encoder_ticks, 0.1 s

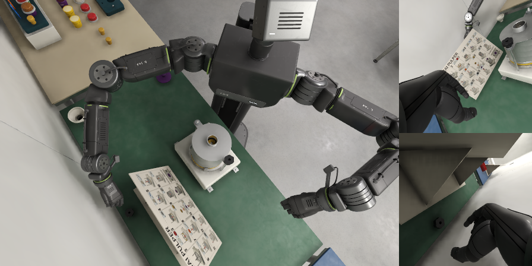R joints 87 60 -109 77 116 -32 -65, 610 -354 905, 29 -18 -94, 51 86 0, 29, tips 13 10 104, 13 68 105, 5 37 62, -8 34 56, -18 33 50. L joints 112 73 -100 114 113 -63 -21, 459 237 1103, 0 0 -100, -50 87 0, 12, tips 13 -22 105, 13 -57 105, 5 -37 62, -9 -34 55, -18 -32 50. Torso joints 735. Base. Camera 607 -79 1844, -36 -4 -93, -28 96 7
3043,2731,814,2925,3373,1687,1311,29,13,10,104,13,68,105,5,37,62,-8,34,56,-18,33,50,3324,2875,915,3339,3337,1333,1807,12,13,-22,105,13,-57,105,5,-37,62,-9,-34,55,-18,-32,50,735,0,0,2048

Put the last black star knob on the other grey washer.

2944,2692,841,2863,3421,1740,1231,29,13,11,104,13,68,105,5,37,62,-8,33,55,-18,33,49,3323,2875,914,3340,3337,1334,1806,11,13,-22,105,13,-56,105,5,-36,62,-9,-34,55,-18,-32,49,736,0,0,2048
